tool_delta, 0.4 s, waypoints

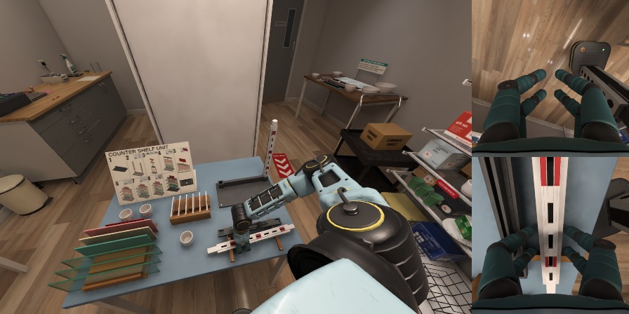R 20 741 294, 0 100 0, 27 0 -96, 44, tips 19 -30 131, 19 30 131, -19 29 131, -19 -30 131. L -481 402 -288, 0 100 0, 76 0 65, 12, tips 19 15 131, 19 -14 131, -19 -14 131, -19 14 131. Base. Head -40 40. Camera 1511, 0 64 77, 100 0 0

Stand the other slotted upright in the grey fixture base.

R500500502500500501489t500505500i500495500m500495500r500505500 L500500500500499501501t500500500i500500500m500500500r500500500 B499500500
